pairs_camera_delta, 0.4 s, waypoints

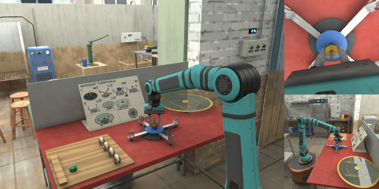R 72 173 1319, 3 95 31, -99 0 10, 40. Camera 626, -3 -95 -30

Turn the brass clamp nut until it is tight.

position x=+0 y=+0 z=+0 rotation rx=+1.5 ry=+53.4 rz=+17.0 grip=-6
